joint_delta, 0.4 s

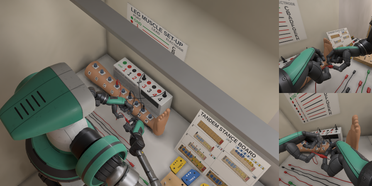R joints 27 58 -74 125 -10 -23 126, 339 -1 992, 0 82 -57, 100 1 0, 1, tips 18 35 106, 19 56 108, 7 45 63, -10 42 56, -22 41 51. L joints -17 14 -11 128 51 -55 -6, 345 18 1021, 1 -64 -77, -87 38 -32, 11, tips 18 -28 107, 18 -66 108, 7 -43 74, -10 -40 66, -21 -39 59. Torso joints 416. Base. Camera -256 -584 2420, 44 38 -81, 71 -70 6

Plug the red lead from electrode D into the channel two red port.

R500499500498500500500499t501509496i501491495m500500500r500501500l501500500 L441495482484527625469501i500500500m500500499r500500499l500500499
